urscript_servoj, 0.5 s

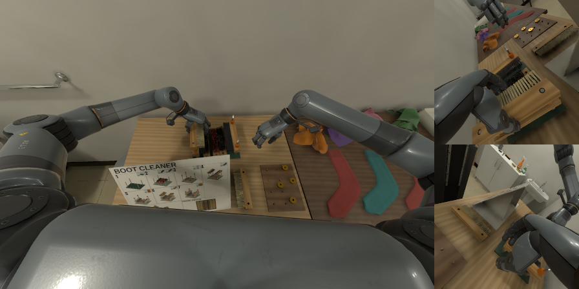R joints 37 66 -49 110 105 -70 -72, 456 -179 192, 0 0 -100, -35 94 0, 37, tips 17 20 124, 26 73 125, 6 73 125, -13 40 66. L joints 48 56 -67 80 -77 51 119, 529 130 150, -3 10 -99, -18 98 10, 60, tips 17 -6 124, 27 -83 125, 6 -83 125, -14 -43 56. Torso joints 784. Base. Head 4 60. Camera 117 5 742, 50 3 -87, 7 -100 0
servoj([0.6446, 1.1590, -0.8571, 1.9228, 1.8405, -1.2156, -1.2496]) # right
rq_move(158) # right
set_thumb([0.017, 0.020, 0.124]) # right
set_index([0.026, 0.073, 0.125]) # right
set_middle([0.006, 0.073, 0.125]) # right
set_ring([-0.013, 0.040, 0.066]) # right
servoj([0.8392, 0.9729, -1.1716, 1.3938, -1.3396, 0.8833, 2.0802]) # left
rq_move(96) # left
set_thumb([0.017, -0.006, 0.124]) # left
set_index([0.027, -0.083, 0.125]) # left
set_middle([0.006, -0.083, 0.125]) # left
set_ring([-0.014, -0.043, 0.056]) # left
set_torso([0.784])
set_base([0.000, 0.000, 0.0000])
set_head([0.0696, 1.0476])

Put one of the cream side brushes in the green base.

servoj([0.6439, 1.1599, -0.8569, 1.9241, 1.8406, -1.2151, -1.2496]) # right
rq_move(157) # right
set_index([0.026, 0.074, 0.125]) # right
set_middle([0.006, 0.074, 0.125]) # right
set_ring([-0.013, 0.040, 0.065]) # right
servoj([0.8258, 0.9550, -1.1775, 1.3712, -1.3423, 0.8686, 2.0616]) # left
rq_move(134) # left
set_thumb([0.021, -0.046, 0.117]) # left
set_index([0.025, -0.061, 0.122]) # left
set_middle([0.006, -0.065, 0.120]) # left
set_ring([-0.013, -0.043, 0.056]) # left
